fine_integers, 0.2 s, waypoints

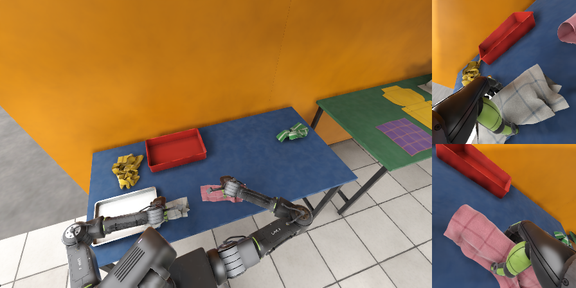R 406 -361 894, 1 1 -100, 97 -25 0, 47, tips 18 8 124, 21 74 125, 4 66 127, -12 67 121, -28 68 109. L 425 -33 878, 0 -1 -100, -99 11 0, 80, tips 16 3 124, 21 -93 125, 3 -92 125, -13 -90 121, -28 -89 109. Base. Camera -108 -115 1909, 62 -25 -74, -39 -92 -2
40550,-36114,89400,-24837,-19197,-176,4712,1797,768,12433,2118,7357,12528,389,6601,12734,-1239,6686,12119,-2772,6801,10892,42545,-3278,87756,20881,-23434,81,8039,1640,282,12438,2067,-9306,12547,331,-9208,12524,-1251,-9027,12135,-2767,-8896,10932,0,0,0

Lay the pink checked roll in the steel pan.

40454,-36064,89538,-24838,-19196,-192,3219,1701,3355,12131,2083,6232,12297,420,5410,12262,-1235,6559,12082,-2767,6779,10886,42461,-3247,87884,20877,-23436,103,6573,1549,-2212,12489,2023,-8107,12623,374,-8356,12439,-1215,-8663,12143,-2758,-8896,10944,15,870,-47
